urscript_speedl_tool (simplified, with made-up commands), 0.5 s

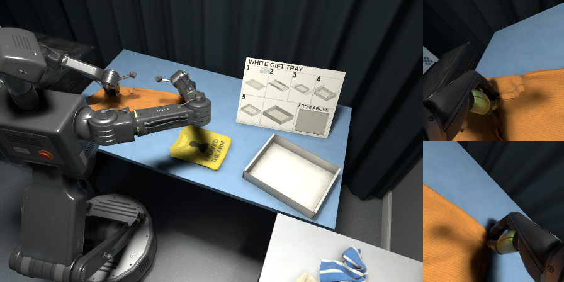R -121 1076 1154, 0 100 -1, 18 1 98, 2, tips 15 38 125, 21 55 126, 4 55 126, -12 52 122, -27 57 109. L -455 1072 1165, -2 100 5, 41 5 -91, 3, tips 15 -37 124, 21 -54 126, 4 -55 125, -12 -54 122, -27 -58 110. Base. Camera 1892, 1 78 63, 100 -1 0

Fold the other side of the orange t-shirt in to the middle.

right: speedl(in_tool([0.000, -0.003, 0.000, 0.00, 0.00, 0.00]), a=5)
right: rq_move(255)
right: set_thumb([0.003, 0.030, -0.010])
right: set_index([-0.002, -0.022, -0.006])
right: set_middle([0.000, -0.013, -0.003])
right: set_ring([0.000, -0.006, -0.001])
right: set_little([0.000, -0.011, 0.000])
left: speedl(in_tool([-0.001, -0.007, 0.001, 0.00, 0.00, 0.00]), a=5)
left: rq_move(255)
left: set_thumb([0.001, -0.020, -0.003])
left: set_index([0.000, 0.014, -0.003])
left: set_middle([0.000, 0.012, 0.001])
left: set_ring([0.000, 0.010, -0.001])
left: set_little([0.000, 0.013, 0.000])
set_base([0.000, 0.000, 0.000])
